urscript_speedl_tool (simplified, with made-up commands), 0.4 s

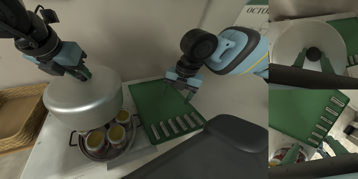R 171 291 270, 0 100 0, 85 0 -52, 84. L -179 176 265, 5 87 48, 99 1 -11, 39. Base. Camera 498, 0 68 74, 100 0 0

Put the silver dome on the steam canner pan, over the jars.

right: speedl(in_tool([0.000, 0.000, 0.001, 0.00, 0.00, 0.00]), a=5)
right: rq_move(60)
left: speedl(in_tool([-0.144, 0.122, 0.026, -0.02, -0.01, 0.00]), a=5)
left: rq_move(252)
set_base([0.000, 0.000, 0.000])
